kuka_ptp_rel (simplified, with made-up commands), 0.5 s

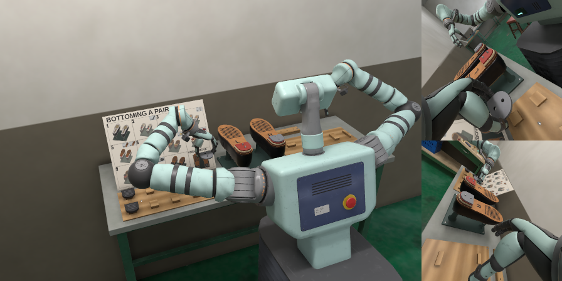R joints 70 89 -12 122 -96 98 154, 437 -224 227, 0 0 -100, 57 82 0, 81, tips 12 -10 103, 18 88 104, 3 89 105. L joints 69 90 -33 114 -80 88 110, 456 239 135, 1 1 -100, -4 100 1, 47, tips 13 -9 105, 18 -68 105, 3 -68 105. Torso joints 119. Base. Camera -710 601 913, 82 -27 -51, -33 -94 -4

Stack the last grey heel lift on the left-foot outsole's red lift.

L: PTP_REL {A1 16.45, A2 -11.98, A3 -0.89, A4 6.13, A5 -5.92, A6 4.02, A7 21.66}
L: GRIP(32.5)
